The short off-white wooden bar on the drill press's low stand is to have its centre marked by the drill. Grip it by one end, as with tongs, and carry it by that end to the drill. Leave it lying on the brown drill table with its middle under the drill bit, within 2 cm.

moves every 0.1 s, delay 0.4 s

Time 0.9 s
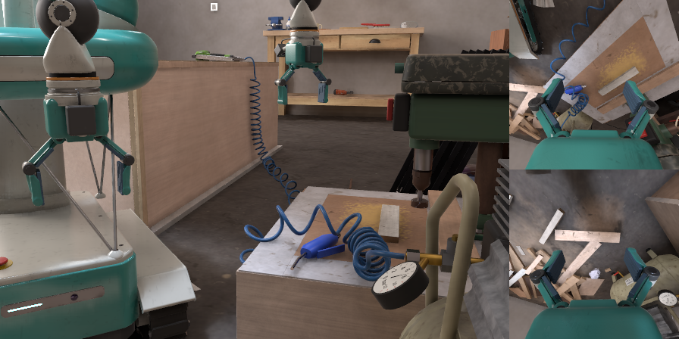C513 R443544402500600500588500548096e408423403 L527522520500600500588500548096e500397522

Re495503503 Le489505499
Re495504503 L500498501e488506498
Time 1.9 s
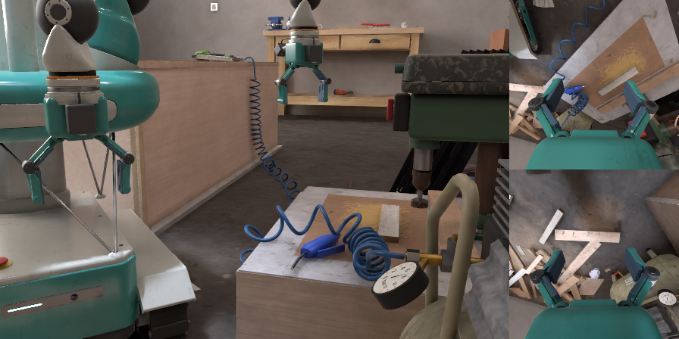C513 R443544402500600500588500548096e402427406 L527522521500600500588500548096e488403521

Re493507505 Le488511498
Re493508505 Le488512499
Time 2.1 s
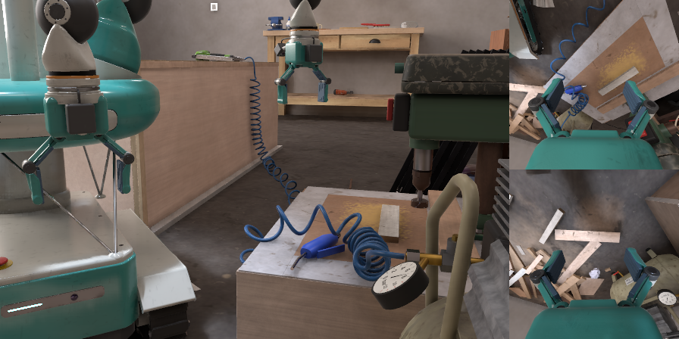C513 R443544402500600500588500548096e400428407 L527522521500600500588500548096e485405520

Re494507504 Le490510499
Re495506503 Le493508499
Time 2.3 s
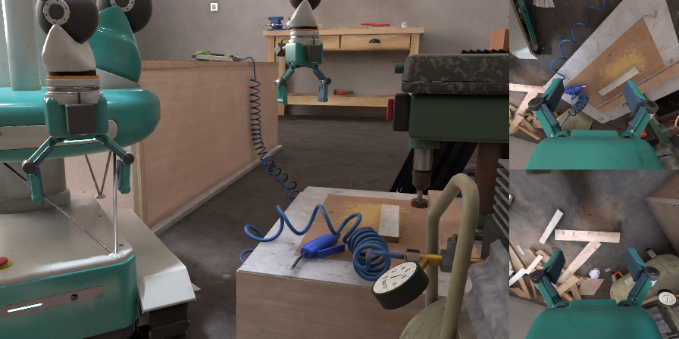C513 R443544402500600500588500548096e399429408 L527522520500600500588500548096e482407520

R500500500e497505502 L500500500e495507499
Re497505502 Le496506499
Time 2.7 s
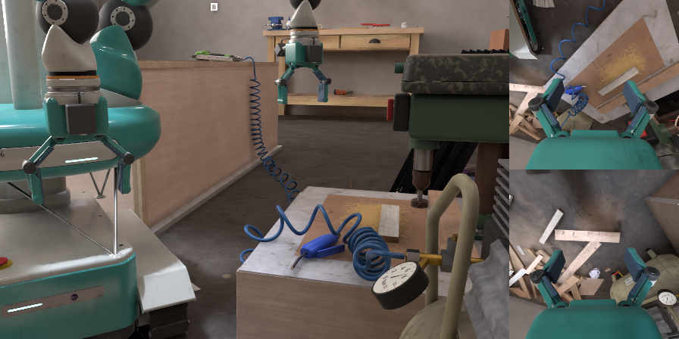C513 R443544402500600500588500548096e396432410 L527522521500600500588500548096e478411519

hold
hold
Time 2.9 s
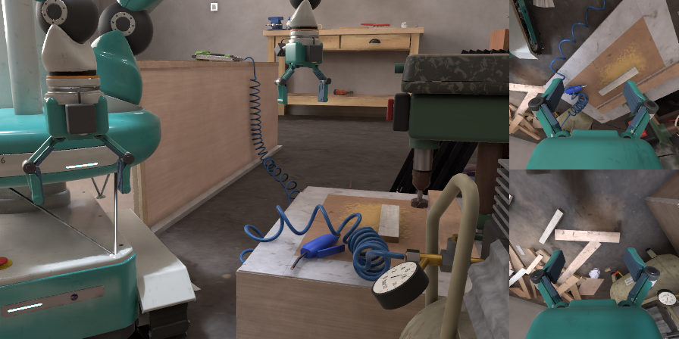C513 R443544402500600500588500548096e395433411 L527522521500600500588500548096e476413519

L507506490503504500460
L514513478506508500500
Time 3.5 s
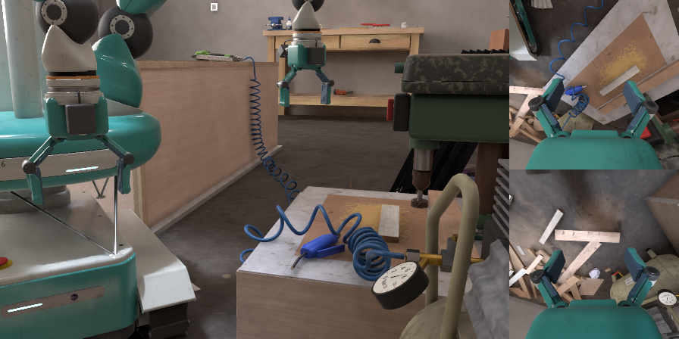C513 R443544402500600500588500548096e395433411 L530525516500600504591498542093e480415518

L523523466508513500500
L523524466508513500500
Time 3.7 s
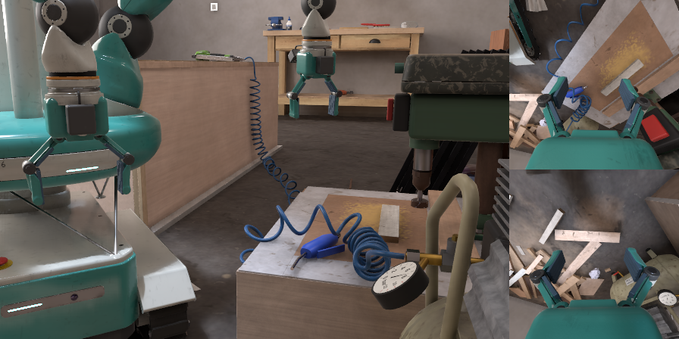C513 R443544402500600500588500548096e395433411 L535530509499599511594497534071e487420514

L523525467509513500500
L523526468509513500500
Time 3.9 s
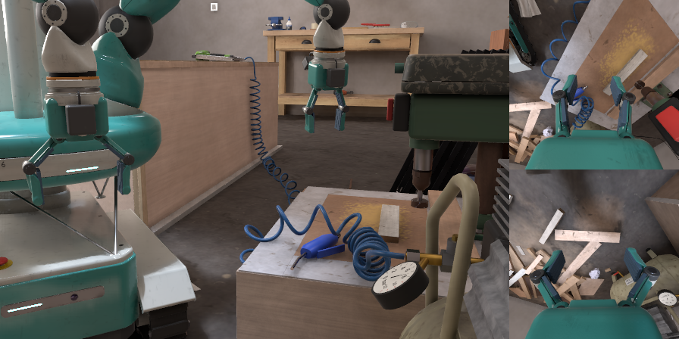C513 R443544402500600500588500548096e395433411 L540535501499598518597496524056e494426508

L523526469509513500500
L523528470509513501500
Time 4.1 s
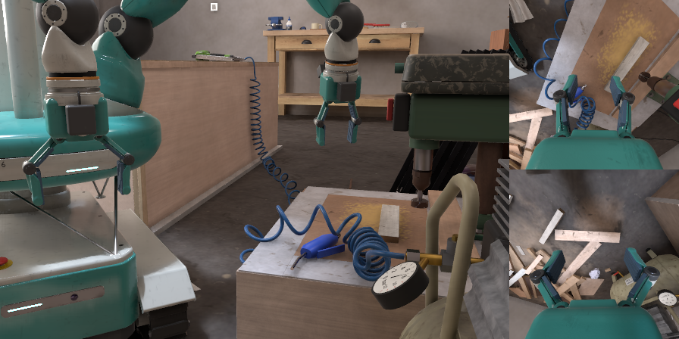C513 R443544402500600500588500548096e395433411 L545541493501597524599495514056e500432502

L523531472508513501500
L522532476508513500500
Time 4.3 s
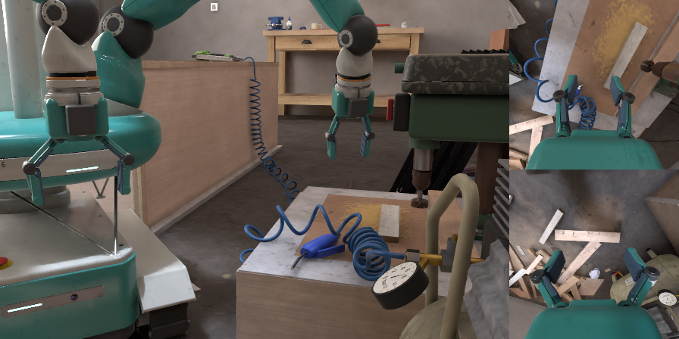C513 R443544402500600500588500548096e395433411 L551547486503595531600495504056e505440495

L519532483508512500500
L515530491507510500500
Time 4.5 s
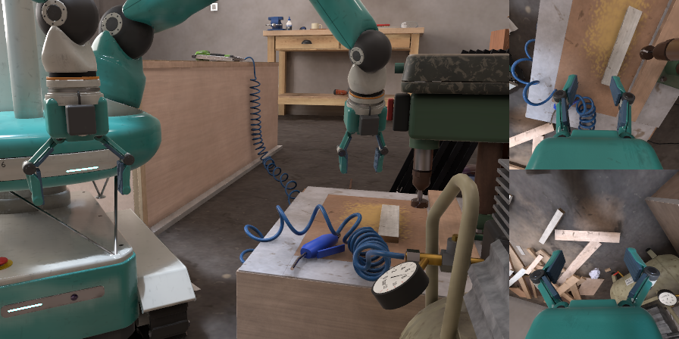C513 R443544402500600500588500548096e395433411 L556553479506593537600497494056e509450487

L510523498504507500500
L506515502502505499500
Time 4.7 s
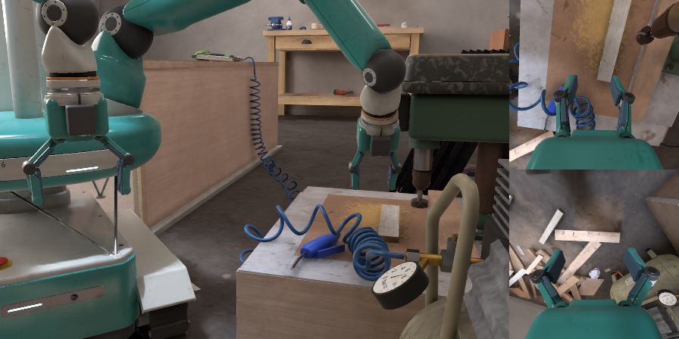C513 R443544402500600500588500548096e395433411 L561560474509590542599498484056e511460481

L502507503501503499500
L501502501
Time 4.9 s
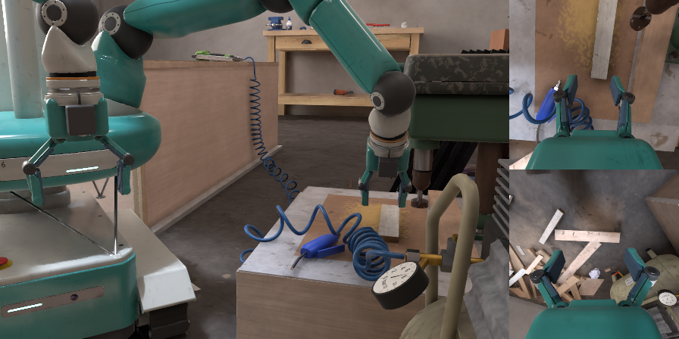C513 R443544402500600500588500548096e395433411 L564567471511588546597500476056e512470477

hold
L500499500500500500500
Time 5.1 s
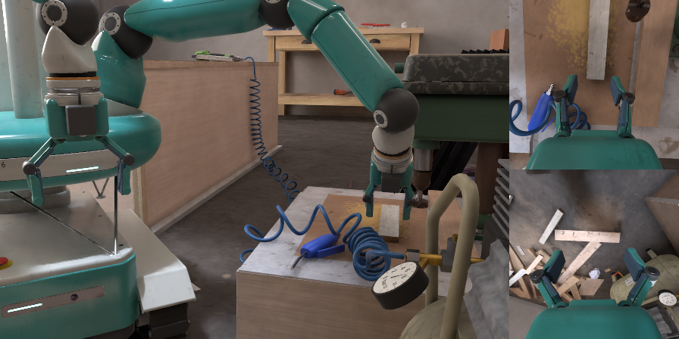C513 R443544402500600500588500548096e395433411 L565571472513587548596500473056e513474476

hold
hold
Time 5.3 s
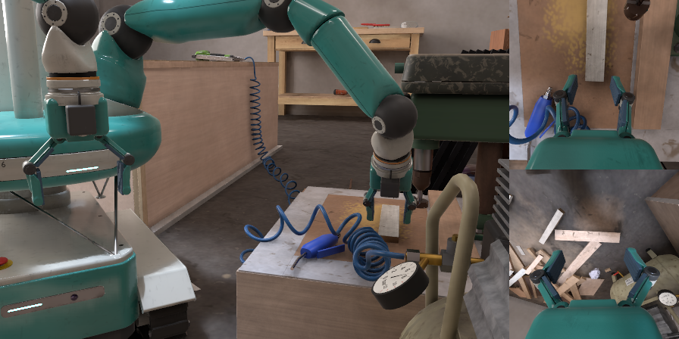C513 R443544402500600500588500548096e395433411 L566572472514587548596500471056e513474476

hold
hold
L500497501
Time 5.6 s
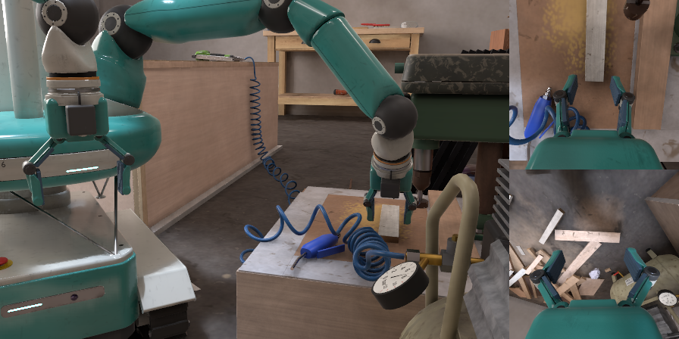C513 R443544402500600500588500548096e395433411 L566572472514587548596500471056e513475476

hold
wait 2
L501506506
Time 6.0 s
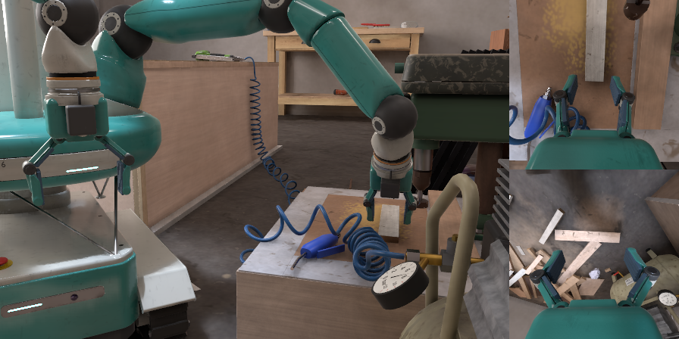C513 R443544402500600500588500548096e395433411 L566572472514587548596500471056e513474476

L503513512
L503517512
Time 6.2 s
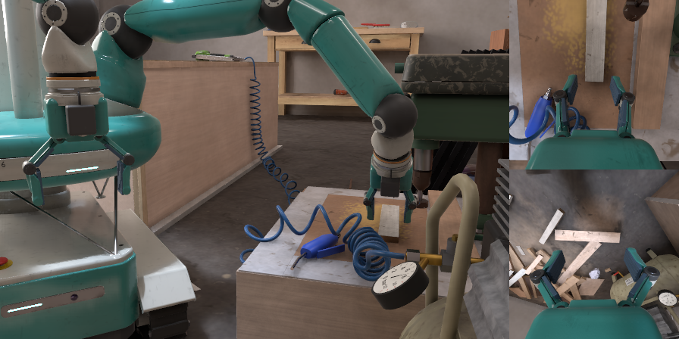C513 R443544402500600500588500548096e395433411 L566572472514587548596500471056e513474476

L503516508
L501513504
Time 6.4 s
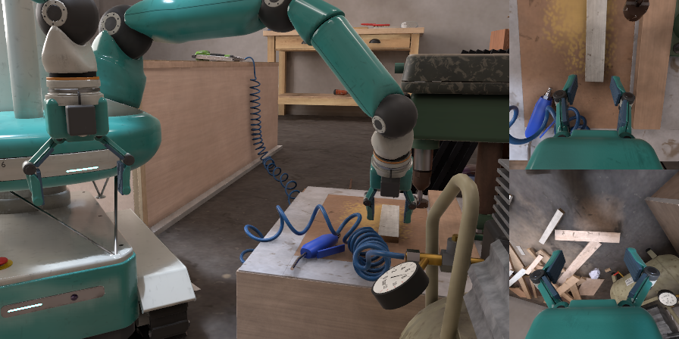C513 R443544402500600500588500548096e395433411 L566573473514587548596500471056e513475476

L501508502
hold
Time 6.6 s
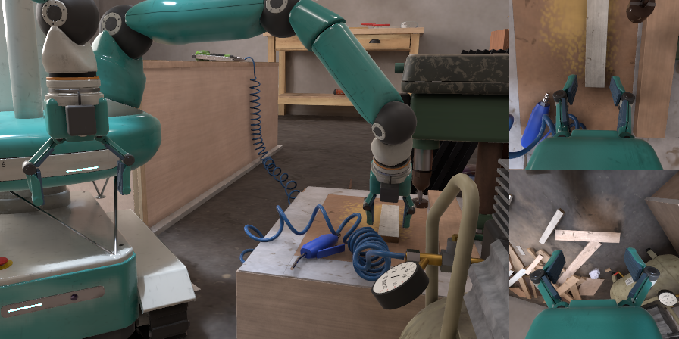C513 R443544402500600500588500548096e395433411 L567577476514587548596500472056e514478478

L500500500
L499499500500500500460
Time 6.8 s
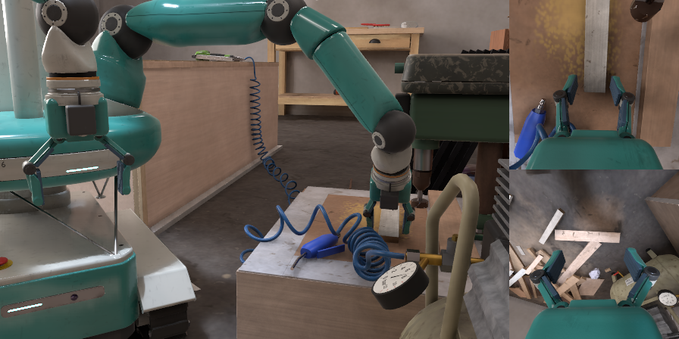C513 R443544402500600500588500548096e395433411 L567580477514587548596500472056e514481478

L499499500500500500460
L500498500500500500460
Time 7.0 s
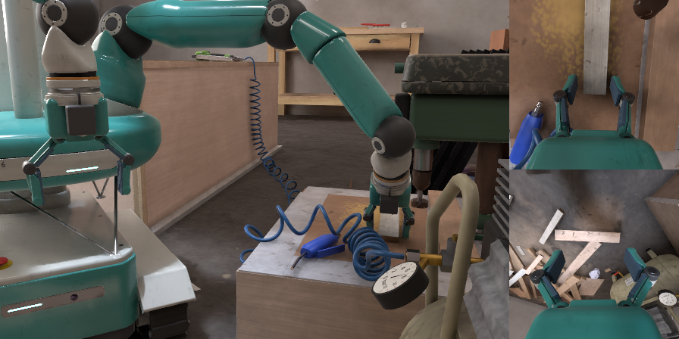C513 R443544402500600500588500548096e395433411 L567581477514587548596500472056e514482478

hold
L500498500500500500460
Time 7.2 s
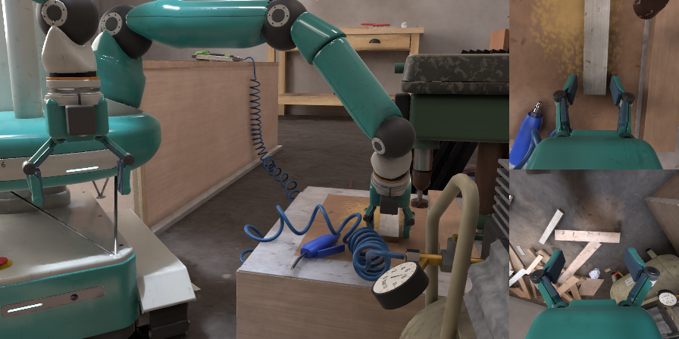C513 R443544402500600500588500548096e395433411 L567581477514587548596500472056e514482478

L500499500500500500490
L500498500500500500490
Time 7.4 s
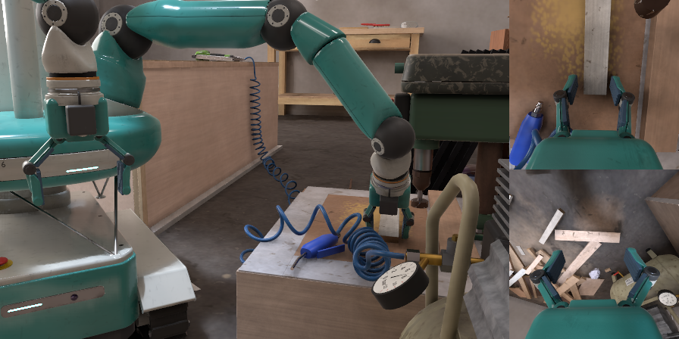C513 R443544402500600500588500548096e395433411 L567581477514587548596500471047e514482478

L500493501500500500490
L500488501
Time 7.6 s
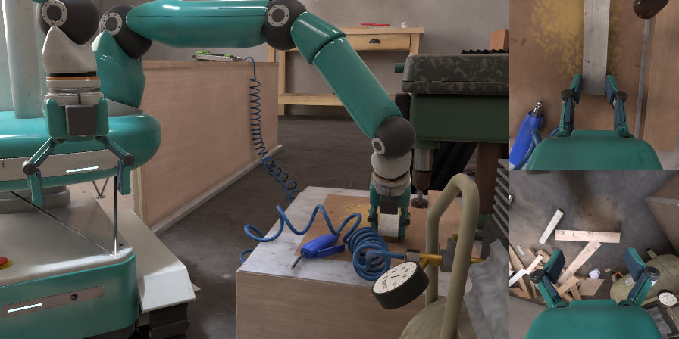C513 R443544402500600500588500548096e395433411 L567581477514587548596500471039e514482478

L500486500
L499488500
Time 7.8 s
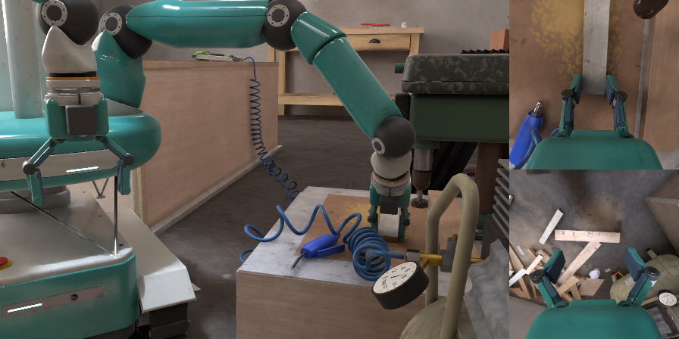C513 R443544402500600500588500548096e395433411 L567581477514587548596500471039e514482478

L500492500
hold
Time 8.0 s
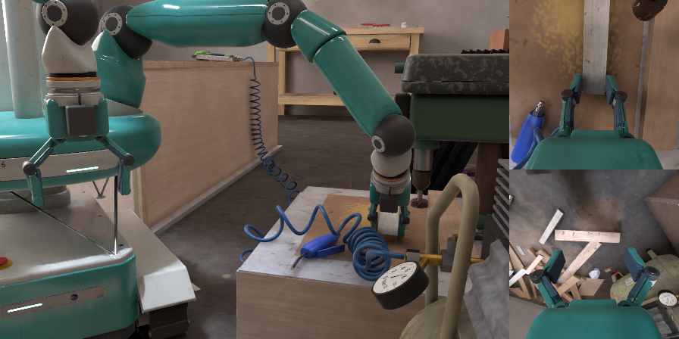C513 R443544402500600500588500548096e395433411 L567579477514587548596500471039e514480478

hold
hold
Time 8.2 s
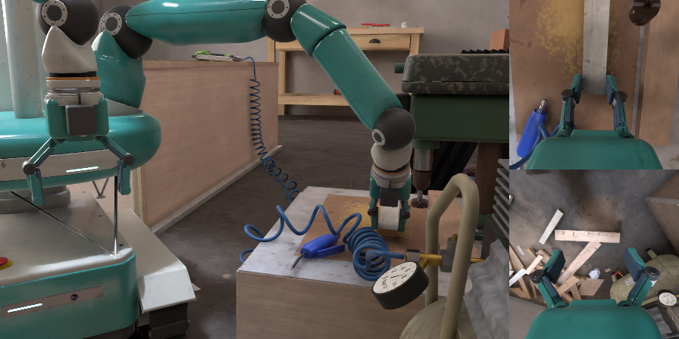C513 R443544402500600500588500548096e395433411 L567576477514587548596500471039e514477478

L509499500500501500500
L518499499500502499500
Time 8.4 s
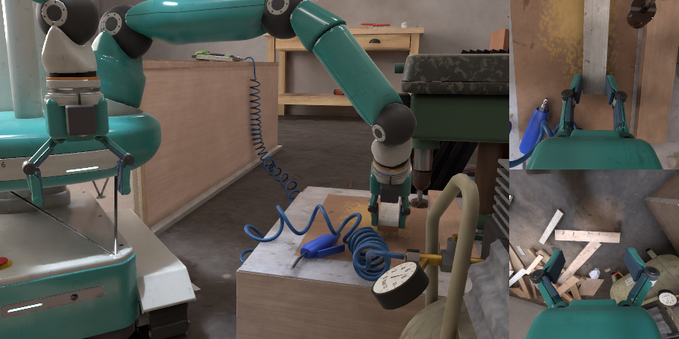C513 R443544402500600500588500548096e395433411 L567576477514587548596500472039e514477478

L524501499500502499500
L525503499500503499500
L520506500500503499500
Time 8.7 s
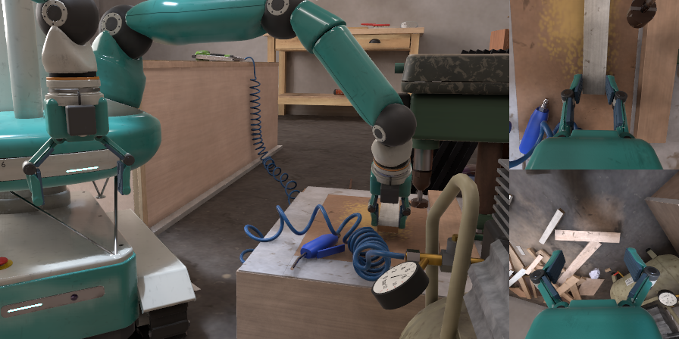C513 R443544402500600500588500548096e395433411 L567576477514587548596500471039e514478478

L514508500500502498500
L507508499
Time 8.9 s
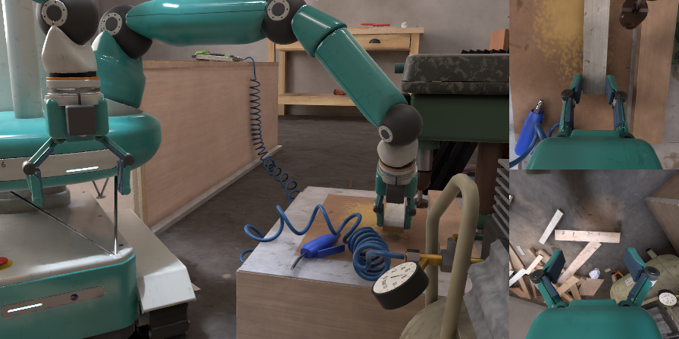C513 R443544402500600500588500548096e395433411 L572576476515587547595500470039e514483478

L502506499
hold
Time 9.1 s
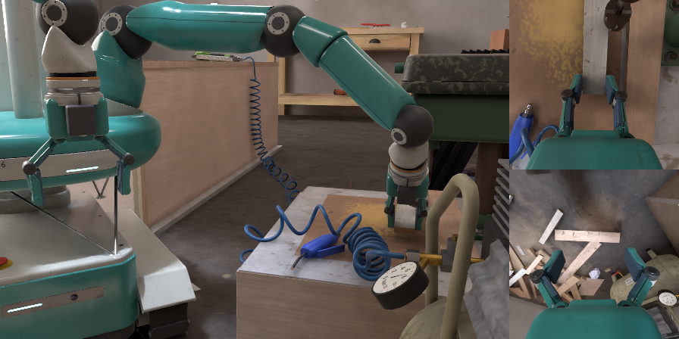C513 R443544402500600500588500548096e395433411 L577577476516587547595500468039e513490477

hold
L500499501
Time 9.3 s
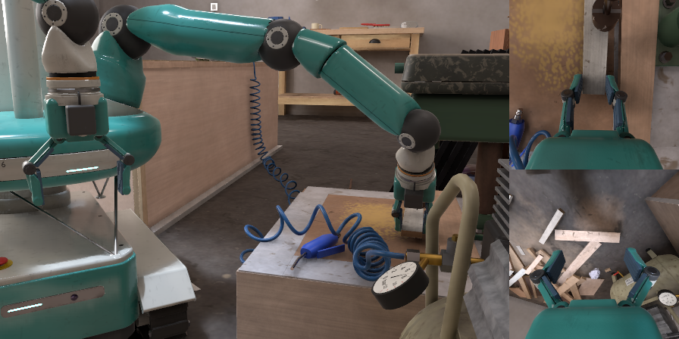C513 R443544402500600500588500548096e395433411 L580580476518587547594499467039e513495476

hold
L500499500500500500510
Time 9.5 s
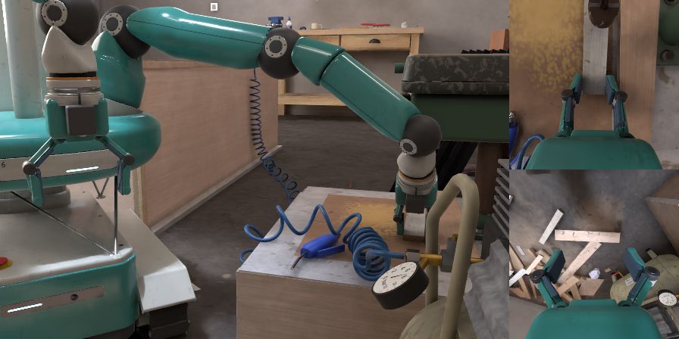C513 R443544402500600500588500548096e395433411 L580581476518587547594498467039e513496476

L499499500500500500509
hold
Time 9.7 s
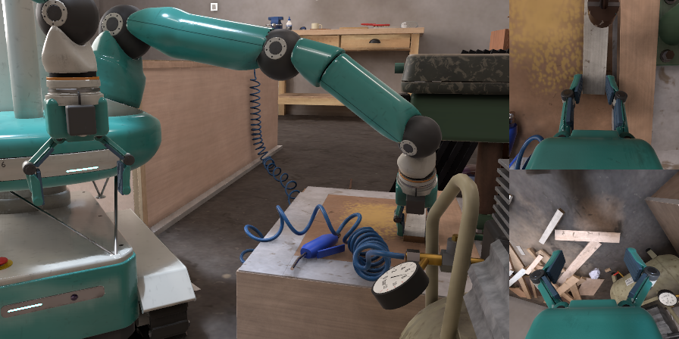C513 R443544402500600500588500548096e395433411 L580581476518587547594498467039e513496476

L500498500
L500497500
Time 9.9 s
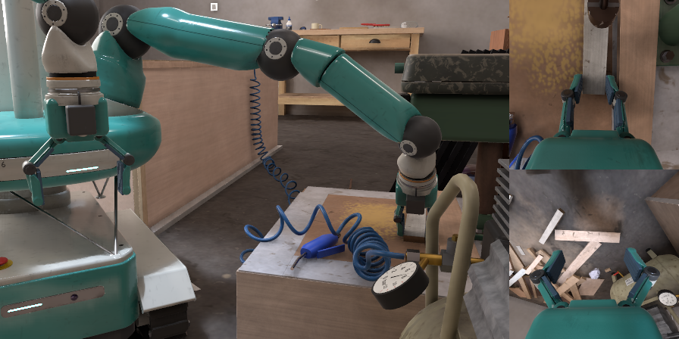C513 R443544402500600500588500548096e395433411 L580581476518587547594498467039e513496476

L499491498
L497483495500500500540
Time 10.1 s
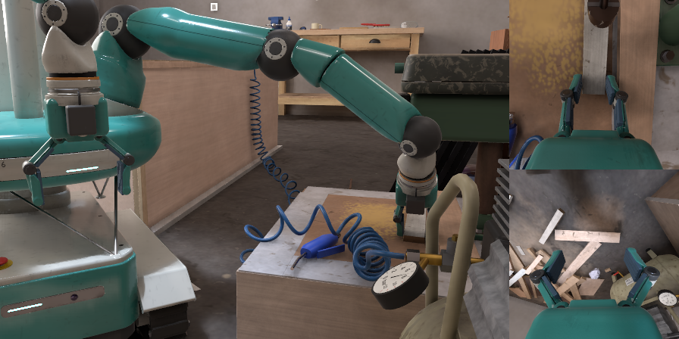C513 R443544402500600500588500548096e395433411 L580581476518587547594498467048e513496476

L494473492500500500540
L490466490500500500540
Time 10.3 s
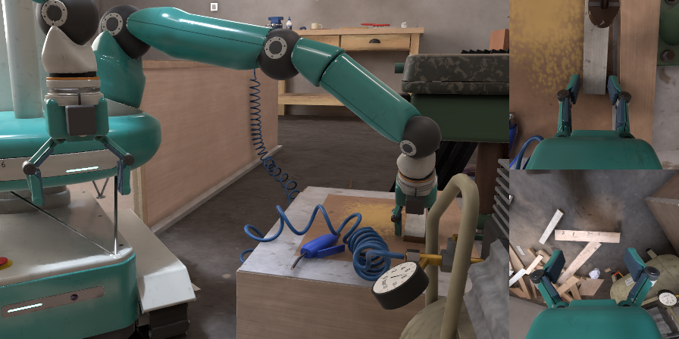C513 R443544402500600500588500548096e395433411 L580581476518587547594498467048e513495476

L484461490500500500540
L479461491500500501540
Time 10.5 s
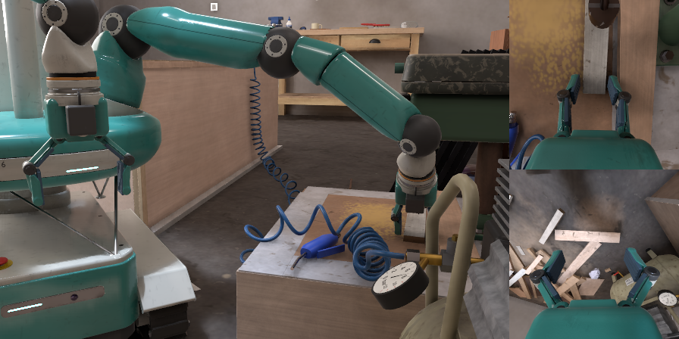C513 R443544402500600500588500548096e395433411 L580579476518587547594498467048e513491476

L478467493500500501532
L481476495
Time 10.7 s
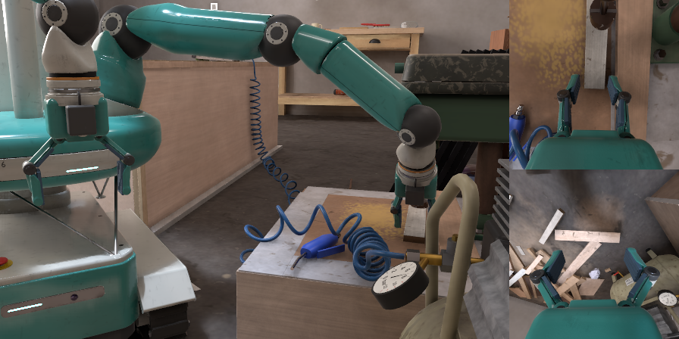C513 R443544402500600500588500548096e395433411 L578573474518587547594498467049e513482476

L489487498
L496495499
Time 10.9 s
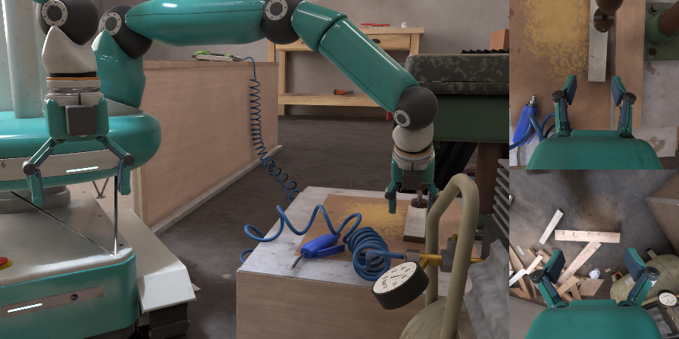C513 R443544402500600500588500548096e395433411 L574564471519587547594498466071e512471476

hold
hold
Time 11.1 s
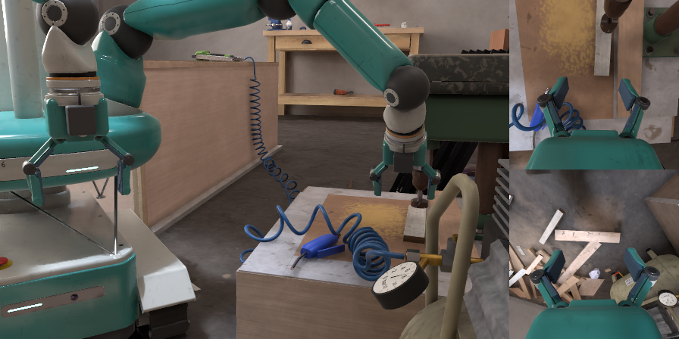C513 R443544402500600500588500548096e395433411 L570558470519587547594498466091e511464477

hold
hold
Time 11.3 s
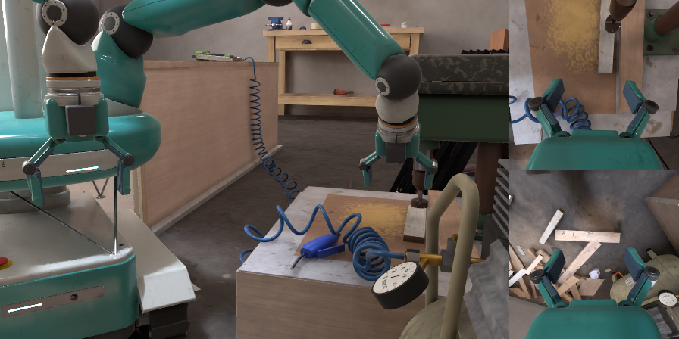C513 R443544402500600500588500548096e395433411 L568556469518587547594498466096e511462477

hold
hold
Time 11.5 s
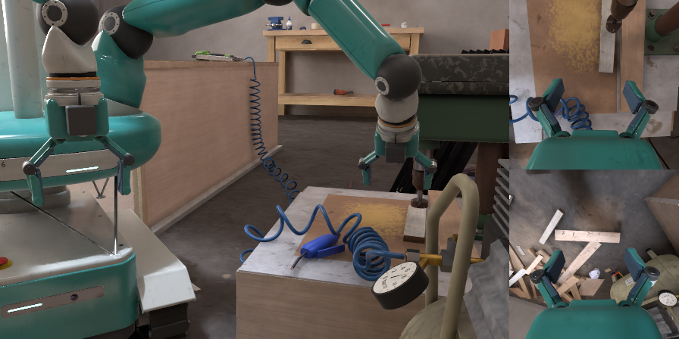C513 R443544402500600500588500548096e395433411 L568556469518587547594499466096e511462477

hold
hold
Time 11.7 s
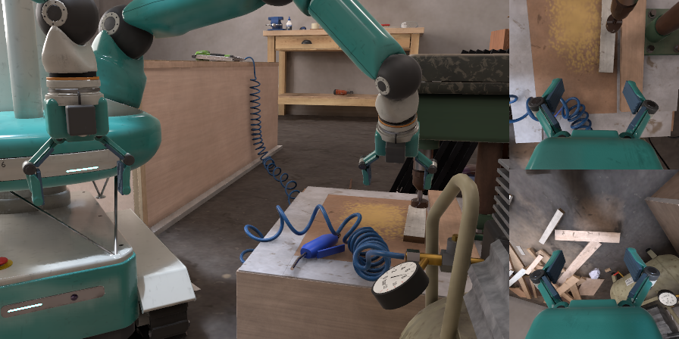C513 R443544402500600500588500548096e395433411 L568556469518587547594499466096e511463477

hold
hold
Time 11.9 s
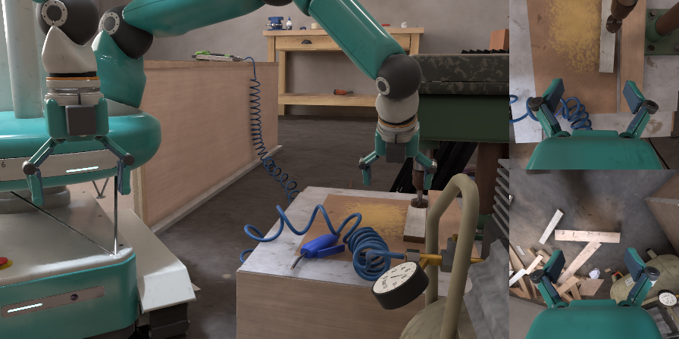C513 R443544402500600500588500548096e395433411 L568556469518587547594499466096e511463477

hold
hold
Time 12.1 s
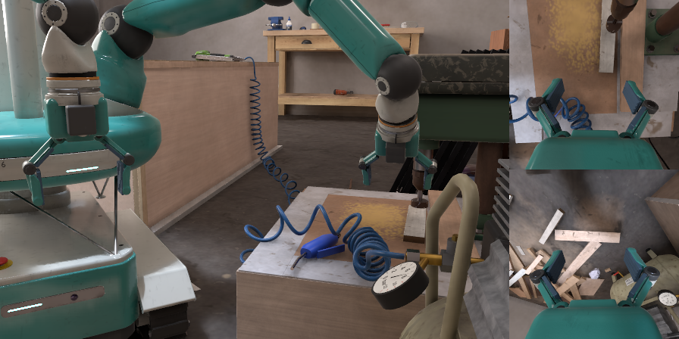C513 R443544402500600500588500548096e395433411 L568556469518587547594499466096e511463477

done
